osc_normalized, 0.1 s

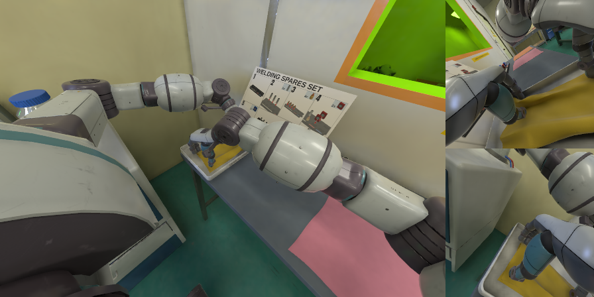R 433 422 30, 0 9 -100, -7 99 9, 76, tips 21 10 153, 30 106 155, 6 105 155. L 617 361 30, 1 -31 -95, -4 95 -31, 20, tips 22 -38 152, 30 -79 155, 6 -78 154. Base. Head 48 45. Camera 218 60 487, 47 53 -71, 74 -67 0

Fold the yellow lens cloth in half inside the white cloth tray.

[0.000, 0.000, 0.000, 0.000, 0.000, 0.000, -0.25, 0.000, 0.000, 0.000, 0.000, 0.000, 0.000, 0.000, 0.000, 0.000, 0.000, 0.000, 0.000, 0.000, 0.000, 0.000, 0.76, 0.000, -0.013, -0.006, 0.000, 0.000, 0.000, 0.000, 0.000, 0.000, 0.000, 0.000, 0.000, 0.000, 0.000]
